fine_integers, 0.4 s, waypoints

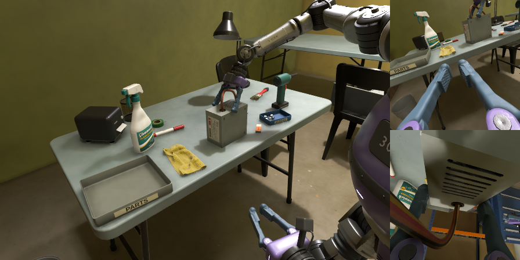R 410 -507 147, 46 37 -81, -60 80 3, 85. L 421 -34 69, 26 -96 3, -96 -26 0, 14. Camera 582 389 548, -5 -88 -48, -99 9 -7
40963,-50749,14701,-7878,24139,2944,8546,42068,-3381,6899,13759,-10472,14200,1361

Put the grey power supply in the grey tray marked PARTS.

40961,-50742,14791,-7874,24096,2952,7744,42059,-3369,6873,13758,-10466,14201,1361
